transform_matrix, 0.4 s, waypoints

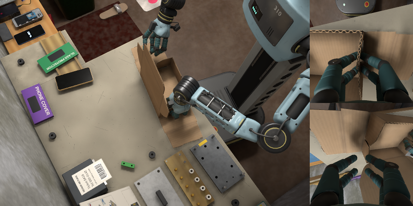R 476 -131 97, 49 33 -81, -18 94 28, 17, tips 19 -17 131, 19 17 131, -19 16 131, -19 -16 131. L 460 116 24, 2 -7 -100, -1 100 -7, 0, tips 17 2 129, 19 -10 130, -19 -8 130, -19 4 128. Base. Camera 745 471 1114, -18 -35 -92, -93 35 5
right matrix: -0.856 -0.176 0.486 0.476 -0.005 0.943 0.334 -0.131 -0.517 0.284 -0.808 0.097; gripper: 0.017; thumb: 0.019 -0.017 0.131; index: 0.019 0.017 0.131; middle: -0.019 0.016 0.131; ring: -0.019 -0.016 0.131
left matrix: -1.000 -0.012 0.016 0.460 -0.013 0.997 -0.074 0.116 -0.015 -0.074 -0.997 0.024; gripper: 0.000; thumb: 0.017 0.002 0.129; index: 0.019 -0.010 0.130; middle: -0.019 -0.008 0.130; ring: -0.019 0.004 0.128
base: 0.000 0.000 0.000

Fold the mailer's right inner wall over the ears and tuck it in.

right matrix: -0.971 -0.111 0.210 0.468 -0.003 0.891 0.455 -0.188 -0.237 0.441 -0.866 0.076; gripper: 0.006; thumb: 0.019 -0.010 0.131; index: 0.019 0.011 0.131; middle: -0.019 0.010 0.131; ring: -0.019 -0.010 0.131
left matrix: -1.000 -0.012 0.005 0.461 -0.013 0.998 -0.066 0.118 -0.004 -0.066 -0.998 0.014; thumb: 0.019 -0.023 0.112; index: 0.019 0.030 0.099; middle: -0.019 0.030 0.100; ring: -0.019 -0.031 0.099
